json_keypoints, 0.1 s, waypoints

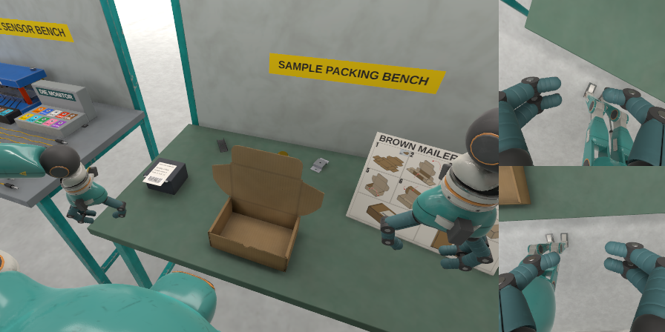R 334 -347 355, 7 -1 -100, 0 -100 1, 54, tips 0 -36 134, 12 35 135, -12 35 135. L 328 375 153, 13 5 -99, 42 -91 1, 48, tips 0 33 129, 12 -32 131, -12 -32 131. Base. Camera 14 -173 752, 71 26 -65, 34 -94 -1
{"right": {"points": [326.0, -346.4, 474.4, 334.3, -310.1, 354.5, 334.6, -384.0, 354.9], "thumb": [0.0, -35.7, 134.0], "index": [11.5, 35.3, 134.6], "middle": [-11.5, 35.3, 134.8]}, "left": {"points": [313.0, 369.1, 272.1, 342.4, 344.3, 153.4, 314.0, 406.2, 153.0], "thumb": [0.0, 33.4, 129.5], "index": [11.5, -31.8, 130.5], "middle": [-11.5, -31.7, 130.6]}, "base": [0.0, 0.0, 0.000]}

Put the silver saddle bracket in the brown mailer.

{"right": {"points": [325.6, -345.7, 474.2, 334.5, -310.1, 354.1, 334.7, -383.9, 354.9], "thumb": [0.0, -35.8, 133.0], "index": [11.5, 35.2, 134.7], "middle": [-11.5, 35.2, 134.8]}, "left": {"points": [312.4, 370.1, 271.9, 342.1, 344.3, 153.5, 314.3, 406.2, 152.5], "thumb": [0.0, 33.3, 130.0], "index": [11.5, -32.4, 131.1], "middle": [-11.5, -31.6, 131.1]}, "base": [8.8, -12.1, 0.045]}
